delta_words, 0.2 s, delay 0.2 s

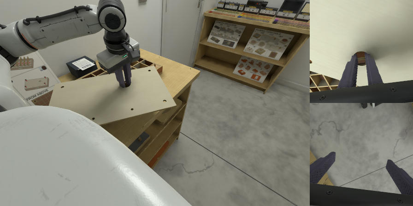R 451 304 -125, 0 100 0, -28 0 96, 128. L -117 337 430, -6 98 21, -68 11 -73, 19. Base. Head 41 46. Camera 466, 0 72 69, 100 0 0

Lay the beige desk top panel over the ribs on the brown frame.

R right 0 L up 1 near 1 tipaway 0 open 13 B500500494
